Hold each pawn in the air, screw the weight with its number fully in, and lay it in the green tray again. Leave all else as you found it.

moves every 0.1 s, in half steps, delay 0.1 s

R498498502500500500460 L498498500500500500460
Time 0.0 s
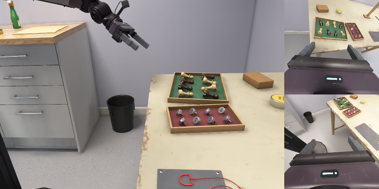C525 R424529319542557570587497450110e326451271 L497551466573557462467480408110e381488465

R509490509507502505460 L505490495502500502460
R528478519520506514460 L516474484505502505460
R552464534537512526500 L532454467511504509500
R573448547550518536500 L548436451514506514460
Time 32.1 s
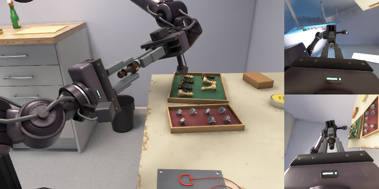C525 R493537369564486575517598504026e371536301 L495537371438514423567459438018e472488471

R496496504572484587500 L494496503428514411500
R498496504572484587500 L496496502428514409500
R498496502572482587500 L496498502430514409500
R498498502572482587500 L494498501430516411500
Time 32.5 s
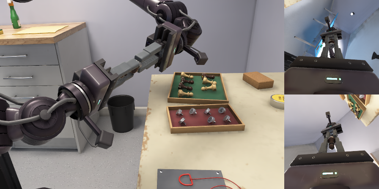C525 R493537369564488576453571552026e371541306 L495537371438513423512404474018e472489472

R496496502570482587500 L494498501430516411500
R496496504570484587500 L494498503430516409500e502498498
R498496504572484587500 L494496503430514409500
R498496502572484587500 L494496503430514411500
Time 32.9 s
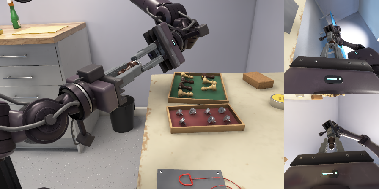C525 R493537369562489577422493562026e372545314 L495537371438513423448419528018e472488471

R498496502570484587500 L494496501430516411500
R498498502570484587500 L494498503432516411500
R498498502570484587500 L494498503432514411500
R496498502551488560500 L492496503451510438500
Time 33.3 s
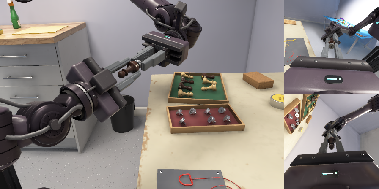C525 R493537369561488578448419528026e375547322 L495537371438514423422492562018e473485470

R496498502521496525500 L492496503481506476500
L494496503496502496500
hold
hold
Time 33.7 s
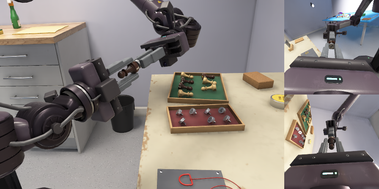C525 R492537369560487579472404505026e376547325 L495537371438514423428528563018e473484470

R498498500
hold
hold
L492494503
hold
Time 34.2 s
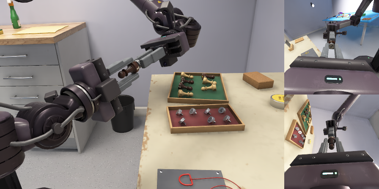C525 R493537369560487579472404506026e376547325 L495537371438514423427528563018e473484470

hold
hold
L492496503500500500512
hold
hold
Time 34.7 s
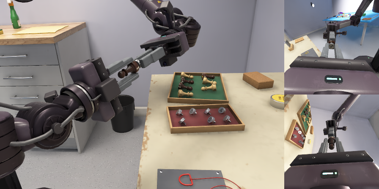C525 R492537369560487579472404505026e376547325 L495537371439514422427527563018e473483470

hold
hold
hold
R496498502491502489500 L494494503509498511500
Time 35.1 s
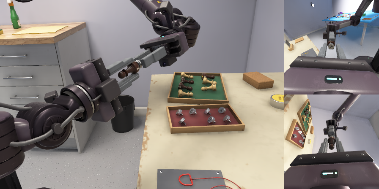C525 R493537369560487579472404506026e376547325 L495537371438514422427527563030e473483470

R496498502465508456500 L496496504535492544500
R498496500438512424500 L496496504560486575500
R498498498430516413500 L494496503568484587500e493526509
R496498500430516411500 L494496503570484587500
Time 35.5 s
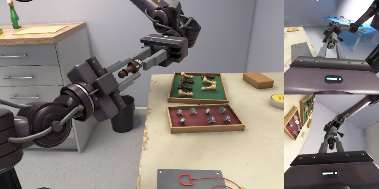C525 R493537369561488579445422530026e375547322 L495537371438514422421487560030e472485471

R496498500428516411500 L494496503570484587500
R496498500428518413500 L494496503572484589500
R496498500430518413500 L494496503572484589500
R496498500430516413500 L494496503570484589500
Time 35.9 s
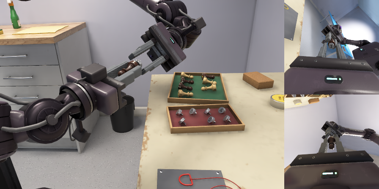C525 R493537369563489577422498563026e372545314 L495537371439514422451416524030e471489472

R498496500428516411500 L494496503570484589500
R498496500428516411500 L494498503570486589500
R496496500430516411500e501476470 L494496503570486587500e502494496
R496498500430516411500 L496494504570484587500
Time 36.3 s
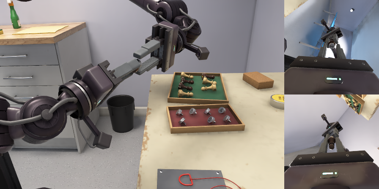C525 R493537369564488576456575549026e371542306 L494537371438514423517406470030e471491472

R496496500430516411500 L491498505577482596500
R496502502430518413500 L494502503574482593500
R498496500430518411500 L496494502570484589500
R496498500430516411500 L494496503570484589500
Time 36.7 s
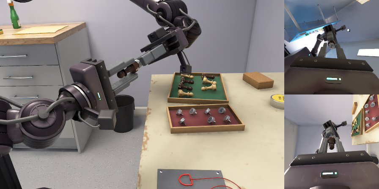C525 R493537369564485575522598501026e371536300 L495537371438514422570464438030e471489472

R496498500430516413500 L494496503570484589500
R496498502428516413500 L494496503570484589500
R496498502428516411500 L494496503572484589500
R498498500430516411500 L494496503572484589500
